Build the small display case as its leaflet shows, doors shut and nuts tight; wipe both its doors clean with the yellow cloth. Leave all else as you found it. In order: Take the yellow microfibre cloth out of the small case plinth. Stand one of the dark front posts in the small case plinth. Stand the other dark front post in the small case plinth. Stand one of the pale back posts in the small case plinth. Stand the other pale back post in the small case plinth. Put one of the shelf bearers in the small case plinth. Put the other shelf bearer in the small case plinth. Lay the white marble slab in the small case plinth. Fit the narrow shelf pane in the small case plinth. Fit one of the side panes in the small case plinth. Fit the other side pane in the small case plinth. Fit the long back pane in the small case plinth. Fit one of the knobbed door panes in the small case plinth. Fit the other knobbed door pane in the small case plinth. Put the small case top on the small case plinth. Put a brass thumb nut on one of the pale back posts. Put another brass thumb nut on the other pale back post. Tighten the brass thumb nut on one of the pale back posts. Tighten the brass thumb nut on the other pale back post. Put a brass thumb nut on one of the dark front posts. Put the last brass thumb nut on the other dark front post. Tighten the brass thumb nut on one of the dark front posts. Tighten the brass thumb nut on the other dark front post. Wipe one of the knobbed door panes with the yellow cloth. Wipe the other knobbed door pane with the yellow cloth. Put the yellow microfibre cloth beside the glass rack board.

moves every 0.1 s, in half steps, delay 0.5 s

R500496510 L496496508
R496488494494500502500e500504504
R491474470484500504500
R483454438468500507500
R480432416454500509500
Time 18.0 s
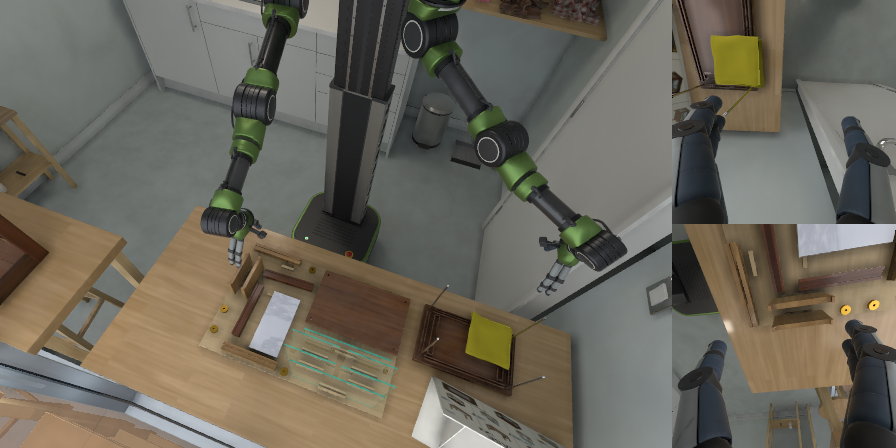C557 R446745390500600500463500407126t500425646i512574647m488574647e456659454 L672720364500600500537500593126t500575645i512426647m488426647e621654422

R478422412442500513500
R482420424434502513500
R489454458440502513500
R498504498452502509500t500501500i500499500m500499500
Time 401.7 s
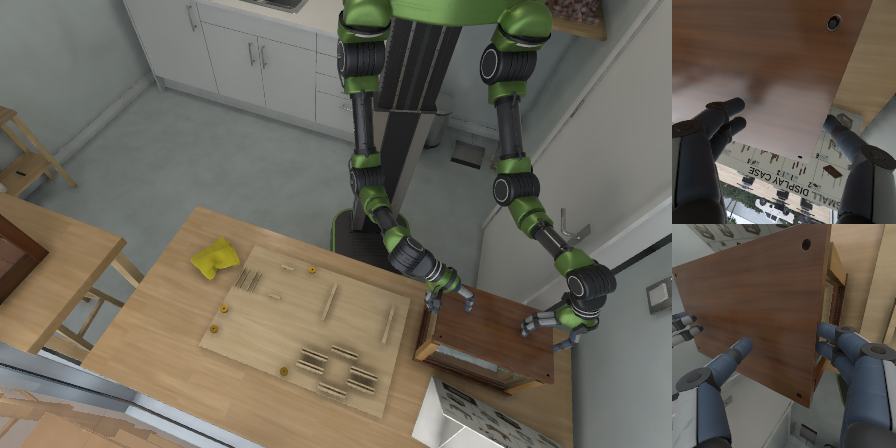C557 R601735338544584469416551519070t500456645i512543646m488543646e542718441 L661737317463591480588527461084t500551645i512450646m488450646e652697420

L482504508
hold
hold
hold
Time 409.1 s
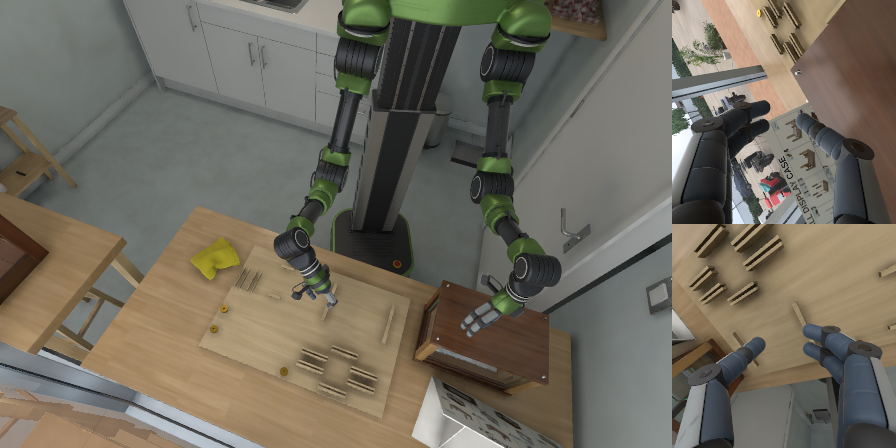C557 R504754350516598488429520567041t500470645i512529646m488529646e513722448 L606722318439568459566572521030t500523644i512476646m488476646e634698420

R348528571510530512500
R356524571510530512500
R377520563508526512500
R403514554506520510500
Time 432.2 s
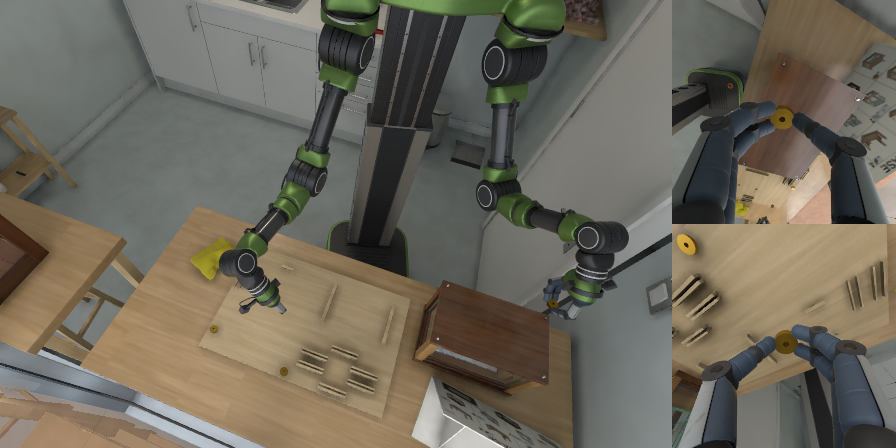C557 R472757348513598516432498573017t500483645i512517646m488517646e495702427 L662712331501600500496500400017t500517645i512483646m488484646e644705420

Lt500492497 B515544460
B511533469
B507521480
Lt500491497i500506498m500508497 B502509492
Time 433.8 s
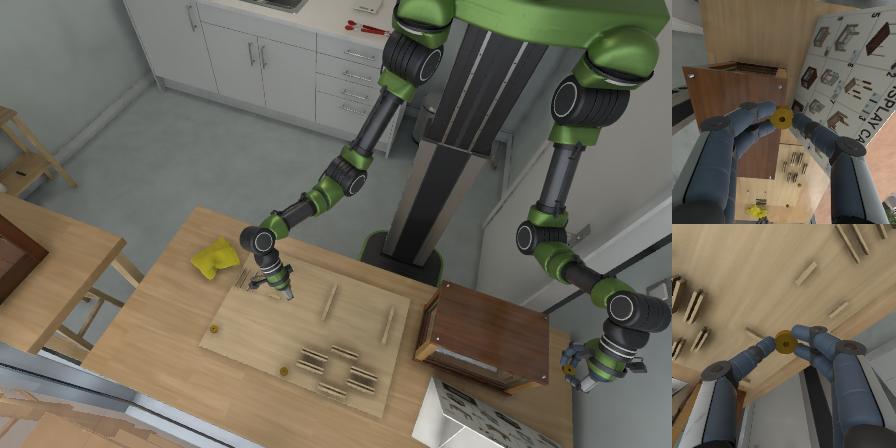C557 R480757359516598512454497589017t500483645i512517646m488517646e523702431 L657713292500600500470500405017t500517645i512483646m488484646e663705381

R524492487500490500500 L504508504502500500500
R551486471502480498500 L506520508504500500500
R585478450504466496500 L510534512504498500500
R613470436504458496500 L512544512
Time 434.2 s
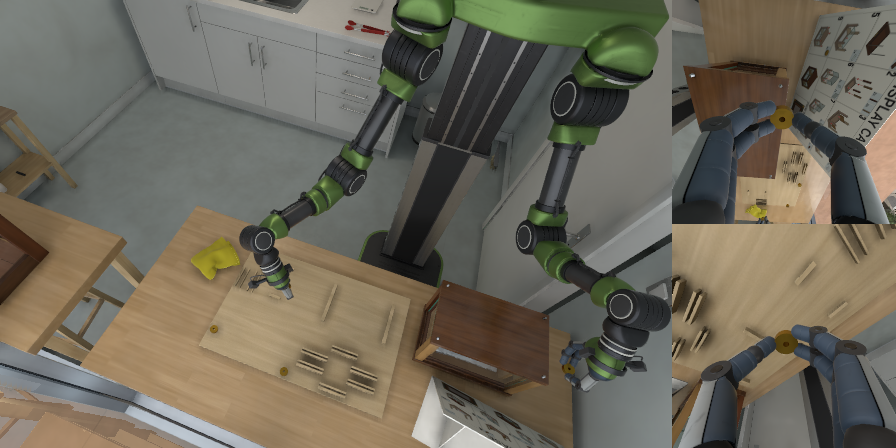C557 R479757360516598512454497589017t500483645i512517646m488517646e523702431 L657712292500600500470500405017t500517645i512483646m488484646e664705381

R636464427504450496500 L512560506500498500500
R648458425504444496500 L508570498496498502500
R654454425502442498500 L506570498
R658454429500440498500 L504558498
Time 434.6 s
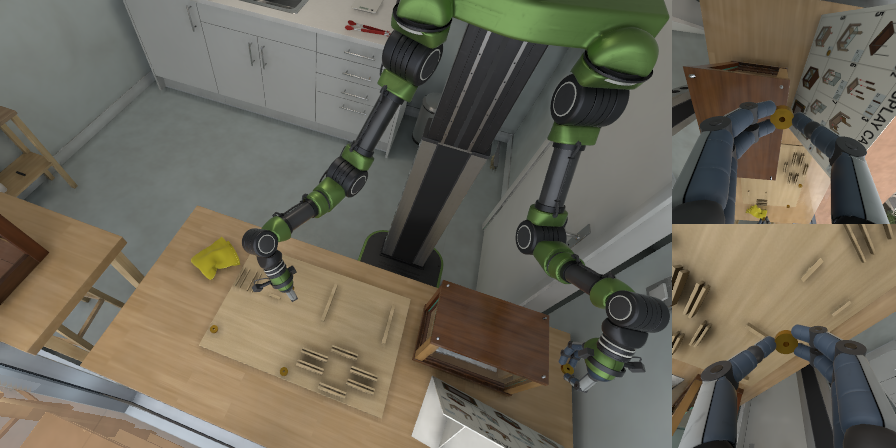C557 R484756357516598513449497586017t500483645i512517646m488517646e524702430 L657714293500600501470501405017t500517645i512483646m488484646e664705381

R657450433498442498500 L502536502
R659448437496442498500
R659448441494444500500
R661446443490444500500
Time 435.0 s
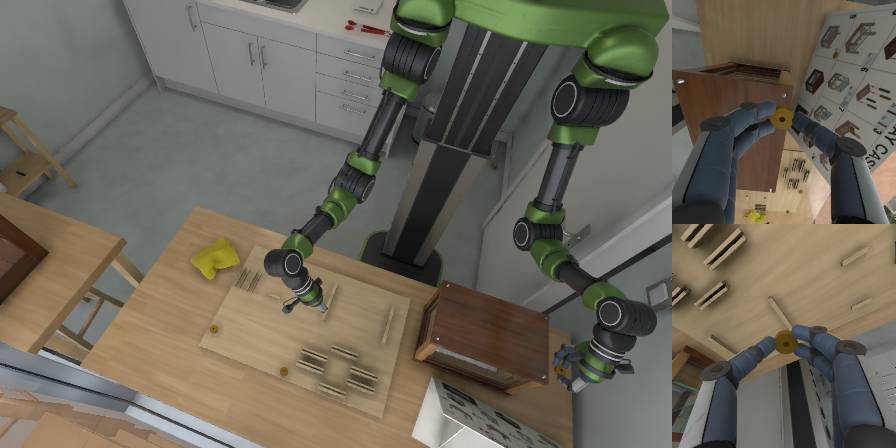C557 R505750346513597520427496568017t500483645i512517646m488517646e530700422 L659724293500600501471501404017t500517645i512483646m488484646e664707386

R661446449488446500500
R661444451486448500500
R663442455484448500500
R661442457482450498500
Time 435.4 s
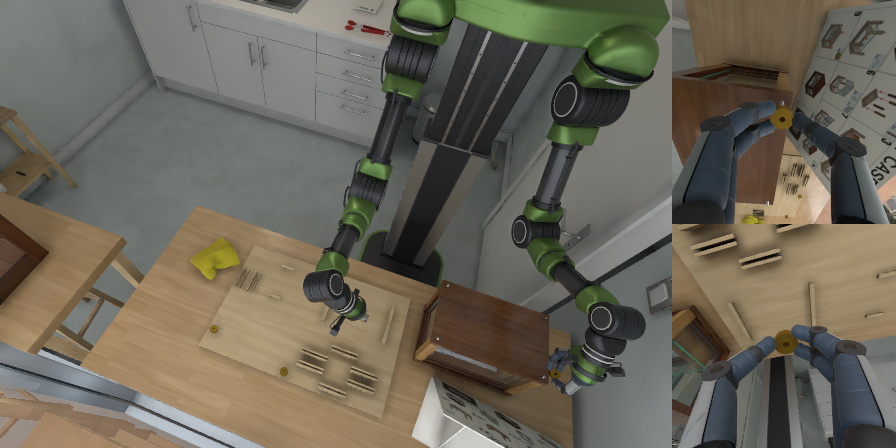C557 R530742335506597522409497541017t500483645i512517646m488517646e539697412 L659730293499600500471500404017t500517645i512483646m488484646e664709389

R655446463480454496500
R643452469480460496500
R621472477482468494500 L498498504
R592492482484474494500
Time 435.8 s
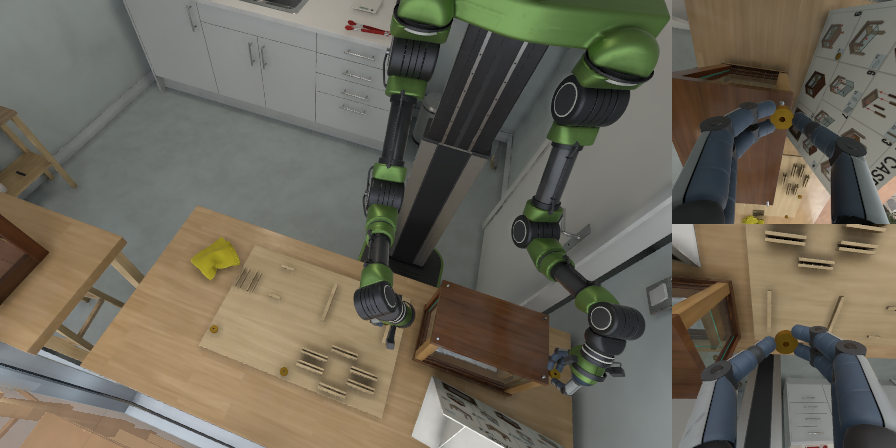C557 R556734326499599517401497512017t500483645i512517646m488517646e550693405 L659730293499600500471500404017t500517645i512483646m488484646e664709389

R556518491
R528530497494492498500t500507498i500491497
R508528500
R502516502
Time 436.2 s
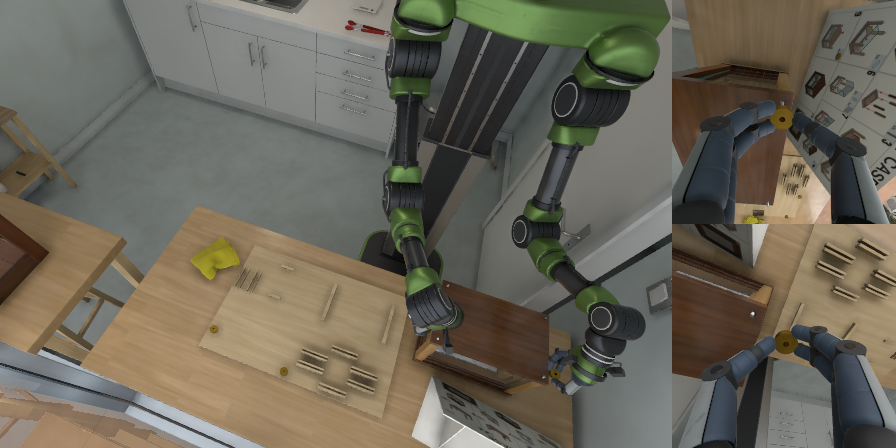C557 R581726319498600506401499486017t500483645i512517646m488517646e561689399 L660730293499600500471500404017t500517645i512483646m488484646e664709389

Lt500491497m500507498
hold
hold
Ri500492497
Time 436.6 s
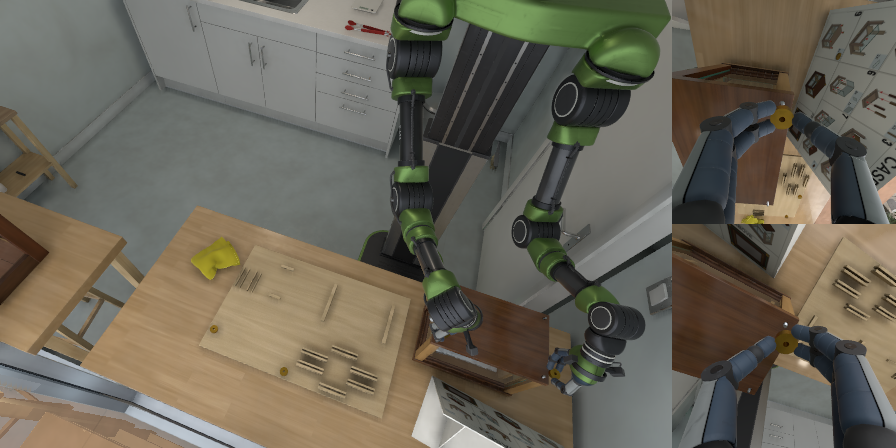C557 R591729317500600501403500477017t500483645i512516646m488517646e566688399 L659730293499600500471500404017t500517645i512483646m488484646e664709389

Rt500507498m500495499
hold
R496498506 L496498502
hold
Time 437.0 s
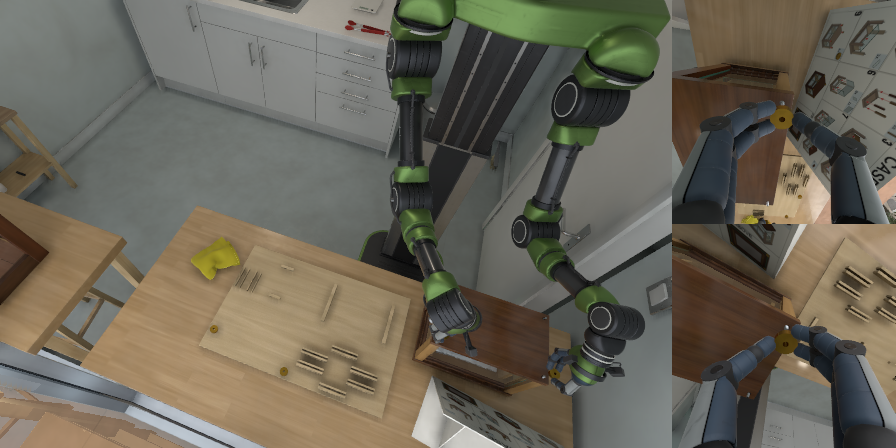C557 R591730317500600500403500477017t500483645i512516646m488517646e567688399 L659730293499600500471500404017t500517645i512483646m488483646e664709389

Rt500506498i500493497 L496498504
Rm500496498
Ri500494497
Ri500494498
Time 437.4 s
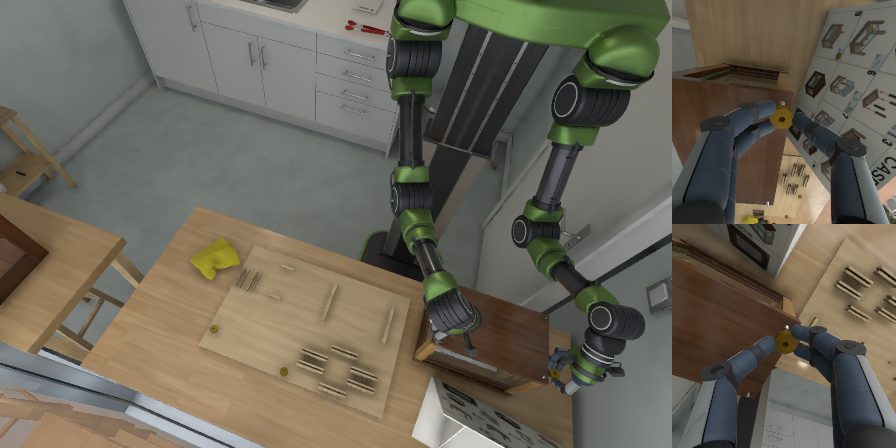C557 R591730317500600500403500477017t500482645i512516646m488517646e567688399 L659730293499600500471500404017t500517645i512483646m488483646e664709389

Rt500508498i500493498m500495499
R498502502t500509497i500492497m500494498 L498500502
R498508502i500491497 L498506504
R496518504 L498516504
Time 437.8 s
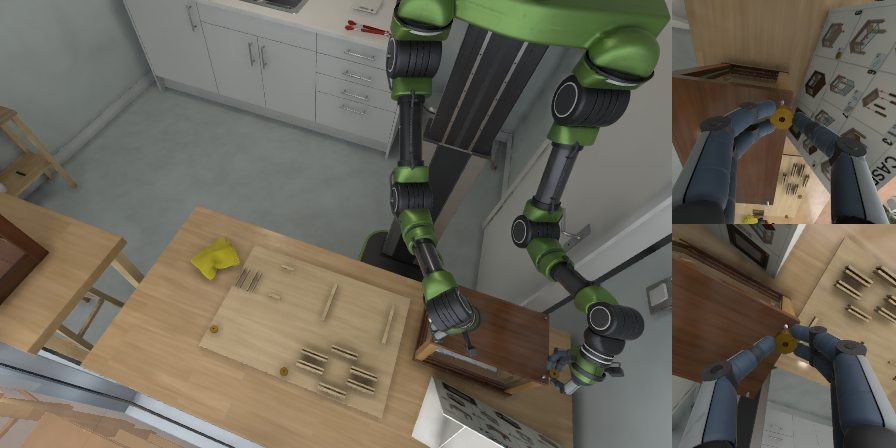C557 R591730318500600500403500477017t500482645i512516646m488517646e566688399 L659730293499600500471500404017t500517645i512483646m488483646e664709389

R496528504 L498526504
R498530504 L498528504
R498528504 L498526504
R498520504 L498518504
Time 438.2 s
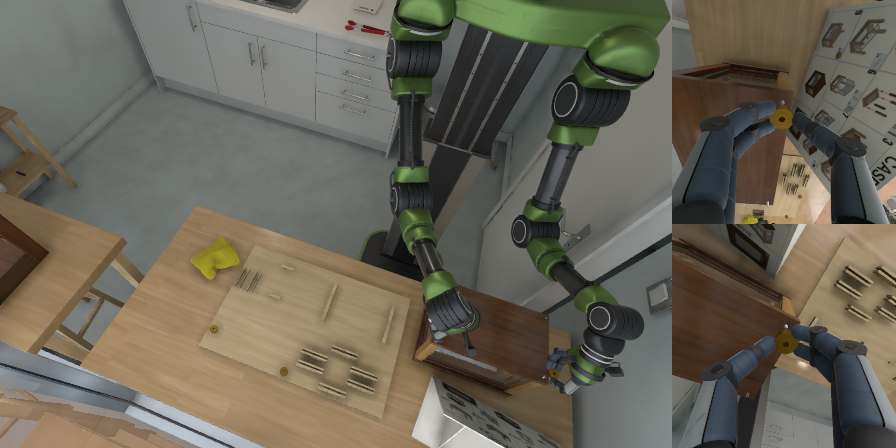C557 R591730318500600500403500477017t500483645i512516646m488517646e566688399 L659730293499600500471500404017t500517645i512483646m488483646e664709389

R498512504t500508497i500492497
Ri500492498m500495499 L500504504
Lt500492497i500505499m500507498
hold
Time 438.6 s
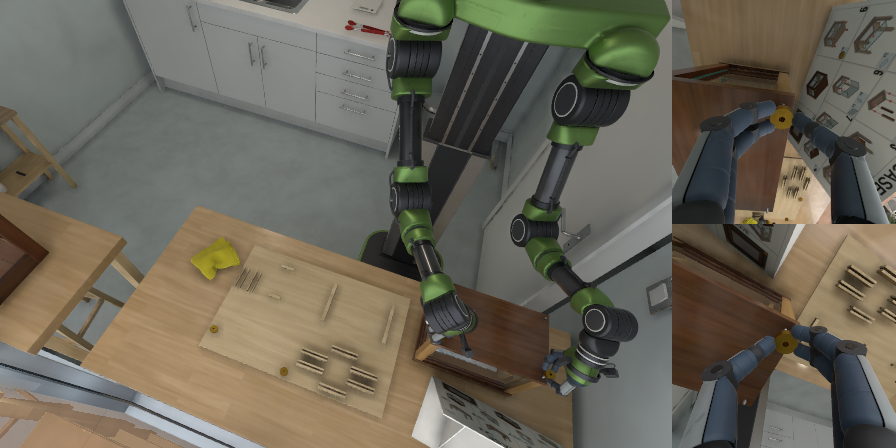C557 R590734317500600500403500477017t500483645i512516646m488517646e566689400 L659734293499600500471500404017t500517645i512483646m488483646e664710391

hold
R502486504t500506498i500492497 L498486502i500506498
R502478504i500493497 L498478502
R502486504m500495498 L498488502
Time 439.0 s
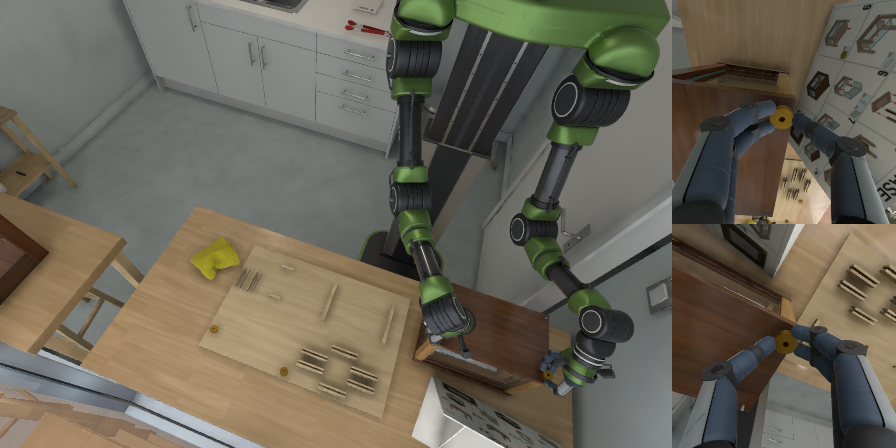C557 R590737318500600500403500477017t500483645i512516646m488517646e566689400 L659737293499600500471500404017t500517645i512483646m488483646e664710392

R500504502t500506498 L500506502
R500512504 L500512502
Rt500507497m500495498
Rt500508497i500492497m500494498
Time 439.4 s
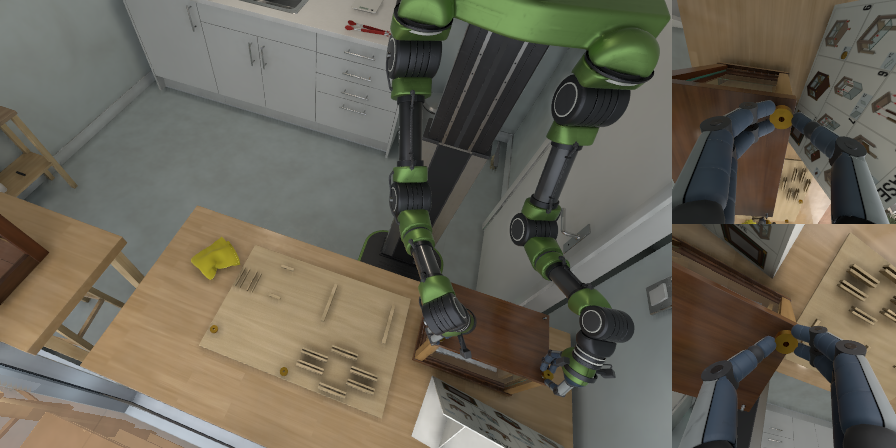C557 R591736318500600500403500477017t500483645i512517646m488517647e566689400 L659736293499600500471500404017t500517645i512482647m488483646e664710392

Rt500509497
Rt500510497i500491497m500493498 L498498504
Ri500490497m500492498
R498500502 L498500504
